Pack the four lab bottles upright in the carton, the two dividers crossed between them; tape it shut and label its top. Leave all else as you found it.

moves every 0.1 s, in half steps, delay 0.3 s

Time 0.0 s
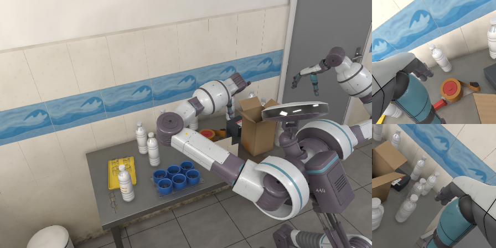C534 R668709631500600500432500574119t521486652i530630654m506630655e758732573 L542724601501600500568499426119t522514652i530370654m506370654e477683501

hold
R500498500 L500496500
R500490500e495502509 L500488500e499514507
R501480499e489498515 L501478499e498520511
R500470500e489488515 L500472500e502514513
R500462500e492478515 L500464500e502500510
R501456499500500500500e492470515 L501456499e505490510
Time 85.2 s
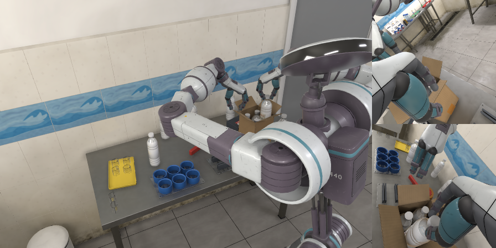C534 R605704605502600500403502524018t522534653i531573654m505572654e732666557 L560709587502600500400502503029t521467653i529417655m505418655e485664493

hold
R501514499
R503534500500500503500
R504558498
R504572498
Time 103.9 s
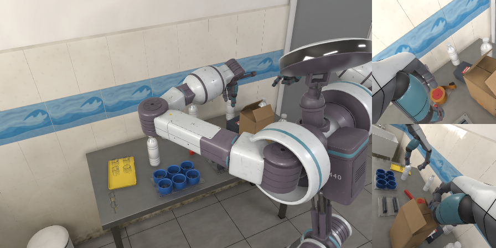C534 R632689600477597499406478525000t544596618i540636650m508550581e746687529 L547694576507600501519499402045t521475653i530409654m506410655e463649467

L400458428499516504500e457486387
L403460428499516504500e464490388
L405458429499516504500e469492388
L411462435499514504500e477494401
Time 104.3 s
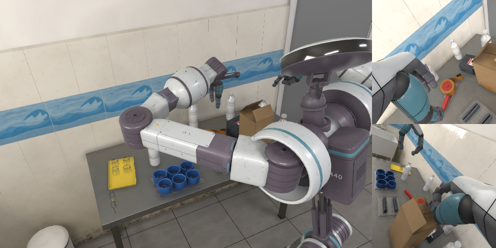C534 R632689600477597499406478525000t544596618i540636650m508550581e746687529 L529686563504600501509501400045t521475653i530409654m506410655e455646449

L443476459497508503500
L477490484
hold
hold
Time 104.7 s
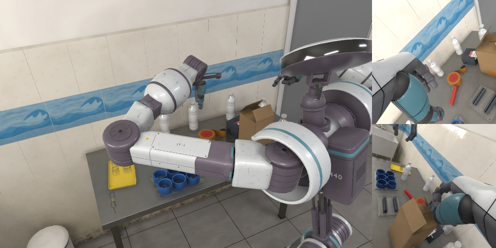C534 R632689600477597498406478525000t544596618i540636650m508550581e746687529 L508677547500600501497501400045t521475653i530409654m506410655e448644424

L503502503500500500500
hold
Rt500498502i499500500
Rt498481519i497499501m499498514
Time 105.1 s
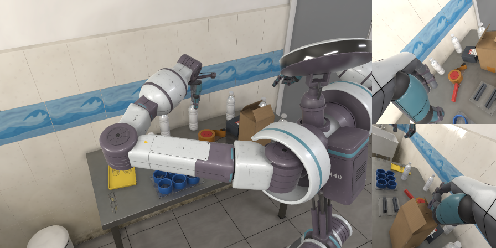C534 R632689600477597498406478525000t544596618i540636650m508550581e746687529 L507676547500600500496500400045t521475653i530409654m506410655e448644423

Rt492449535i493496502m499513548
Rt486418534i492495503m498552569
Rt483412516i493495502m499578555
Rt484440501i496497502m499566525
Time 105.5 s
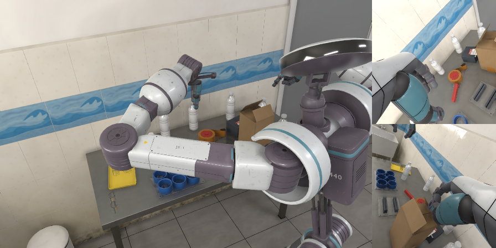C534 R632689600477597499406478525000t543586629i538636651m507548589e746687529 L507676546500600500496500400045t521475653i530409654m506410655e448644423

Rt490469495m500532504
Rt495488497m500512499
hold
hold
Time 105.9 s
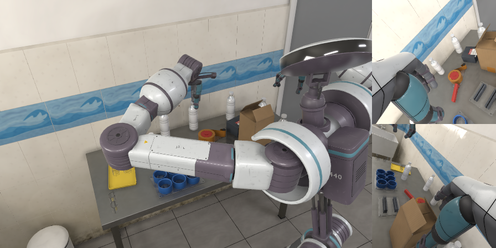C534 R632689600477597498406478525106t526498655i530630653m506618655e746687529 L507676547500600500496500400045t521475653i530409654m506410655e448644423

hold
Lt500501500i500498501
Lt500509502i498488503m500511493
Lt500523502i495479502m501530472
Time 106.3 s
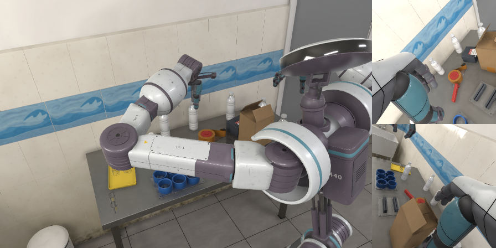C534 R632689600477597498406478525119t521486652i530630653m506630654e746687529 L507676547500600500496500400045t521475653i530409654m506410655e448644423

Lt500531500i493469499m502532454
Lt500529497i493473496m504521451
Li496484496m502508471
Lm500501486
Lm500500494
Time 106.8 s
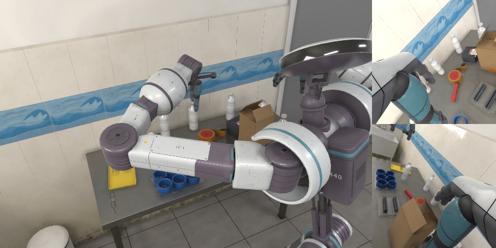C534 R632689600477597499406478525119t521486652i530630653m506630654e746687529 L507676546500600500496500400063t521496655i525387657m507439626e448644423

hold
hold
hold
hold
